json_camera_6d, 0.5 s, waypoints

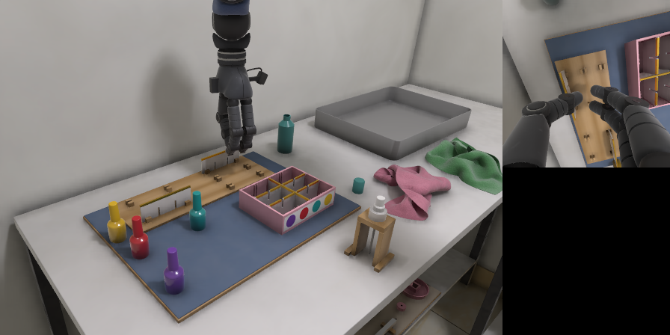R -41 -56 929, 0 91 42, 44 37 -81, 11, tips 0 -18 177, 15 16 178, -15 16 178. Camera 486, 3 -88 -48
{"arm": {"position": [-0.041, -0.056, 0.929], "rotation": [0.896, -0.182, 0.406, 0.444, 0.374, -0.814], "gripper": 0.011, "thumb": [0.000, -0.018, 0.177], "index": [0.015, 0.016, 0.178], "middle": [-0.015, 0.016, 0.178]}}

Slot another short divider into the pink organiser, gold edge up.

{"arm": {"position": [-0.068, -0.066, 0.957], "rotation": [0.742, -0.300, 0.600, 0.670, 0.326, -0.667], "gripper": 0.011, "thumb": [0.000, -0.018, 0.176], "index": [0.015, 0.017, 0.178], "middle": [-0.015, 0.017, 0.178]}}
